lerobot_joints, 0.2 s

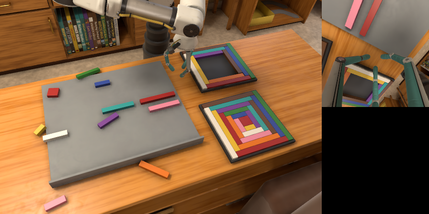R joints 114 36 -110 106 -73 80 66, 449 -67 67, -13 1 -99, -99 1 13, 37, tips 0 -25 200, 21 12 200, -22 13 200. Torso joints 253. Base. Camera 1135 -415 776, -58 24 -78, 33 94 4
{"j1.pos": 113.7, "j2.pos": 35.5, "j3.pos": -109.6, "j4.pos": 106.0, "j5.pos": -72.8, "j6.pos": 79.9, "j7.pos": 66.2, "grip.pos": 21, "thumb_x.pos": 0.0, "thumb_y.pos": -24.8, "thumb_z.pos": 199.7, "index_x.pos": 21.4, "index_y.pos": 12.5, "index_z.pos": 199.8, "middle_x.pos": -21.6, "middle_y.pos": 12.8, "middle_z.pos": 199.5, "t1.pos": 253.1, "forward.pos": 0.0, "left.pos": 0.0, "turn_left.pos": 0.0}

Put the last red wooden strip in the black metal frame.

{"j1.pos": 115.5, "j2.pos": 43.0, "j3.pos": -111.5, "j4.pos": 106.1, "j5.pos": -77.3, "j6.pos": 79.9, "j7.pos": 59.2, "grip.pos": 21, "thumb_x.pos": 0.0, "thumb_y.pos": -24.9, "thumb_z.pos": 199.7, "index_x.pos": 21.4, "index_y.pos": 12.6, "index_z.pos": 199.8, "middle_x.pos": -21.7, "middle_y.pos": 12.7, "middle_z.pos": 199.4, "t1.pos": 253.0, "forward.pos": 0.0, "left.pos": -0.2, "turn_left.pos": 0.0}
